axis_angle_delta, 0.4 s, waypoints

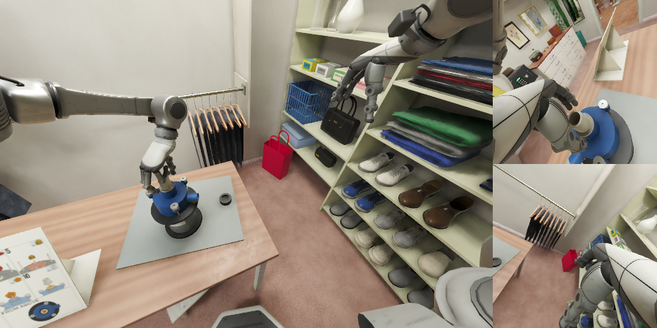R 499 -324 527, 0 0 -100, 100 0 0, 104, tips 9 -10 133, 25 112 135, 7 113 135, -11 113 131. L 542 215 286, 1 1 -100, 88 -48 0, 66, tips 12 -9 134, 25 -92 135, 7 -92 136, -11 -44 70. Base. Camera 138 -12 700, 73 -10 -68, -13 -99 0

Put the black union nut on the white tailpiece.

right position: 0.0 0.0 0.0; rotation: -0.63 -0.78 0.03 0.1
left position: 0.1 -0.1 1.3; rotation: 0.26 0.04 0.97 0.2; gripper: 6.7; thumb: 0.0 0.1 0.0; index: 0.0 -0.1 0.0; middle: 0.0 -0.1 0.0; ring: 0.0 0.0 0.0
base: 0.0 0.0 0.0
